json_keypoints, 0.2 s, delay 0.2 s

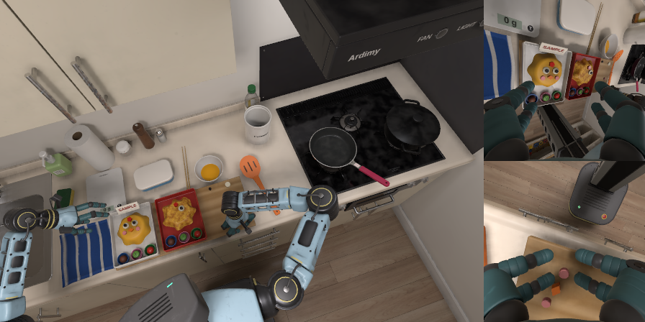R 355 -180 900, -13 -5 -99, -34 94 0, 25, tips 18 -21 109, 19 21 109, -19 21 109, -19 -21 109. L 482 297 1111, 9 -52 -85, 15 -83 53, 86, tips 19 51 131, 19 -51 131, -19 -51 131, -19 51 131. Base. Camera 60 -159 2061, 44 -9 -89, -30 -95 -5
{"right": {"points": [370.3, -173.6, 1019.2, 362.6, -200.8, 900.4, 347.2, -158.4, 900.3], "thumb": [18.5, -20.6, 109.3], "index": [18.6, 20.7, 109.2], "middle": [-18.6, 20.6, 109.1], "ring": [-18.6, -20.8, 108.9]}, "left": {"points": [470.9, 359.8, 1212.4, 489.6, 252.8, 1138.7, 473.5, 341.5, 1082.5], "thumb": [19.0, 51.4, 130.6], "index": [18.6, -51.0, 130.9], "middle": [-18.6, -51.2, 131.0], "ring": [-18.6, 51.5, 131.2]}, "base": [0.0, 0.0, 0.000]}

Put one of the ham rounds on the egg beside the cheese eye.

{"right": {"points": [373.6, -172.7, 1010.6, 366.0, -199.6, 891.8, 350.6, -157.7, 891.7], "thumb": [18.5, -20.1, 109.0], "index": [18.6, 20.5, 109.0], "middle": [-18.6, 20.7, 108.8], "ring": [-18.6, -20.8, 108.8]}, "left": {"points": [471.1, 359.8, 1212.3, 489.7, 252.8, 1138.7, 473.6, 341.7, 1082.3], "thumb": [18.9, 51.6, 130.6], "index": [18.6, -51.6, 130.7], "middle": [-18.6, -51.3, 130.8], "ring": [-18.6, 51.2, 131.0]}, "base": [0.0, 0.1, 0.000]}
